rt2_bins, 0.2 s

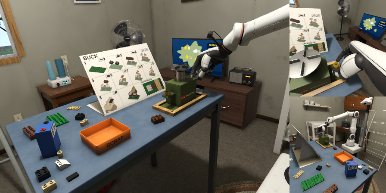R 599 -113 95, 30 40 -86, 80 -60 0, 18, tips 21 39 177, 22 95 178, 9 62 105, -14 57 93, -30 55 84. Base. Camera 57 679 398, 71 -60 -37, -67 -74 -9

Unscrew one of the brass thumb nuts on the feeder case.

0 127 128 129 127 126 104 221 128 128 128 128 128 128 128 128 128 128 128 128 128 128 128 128 128 128
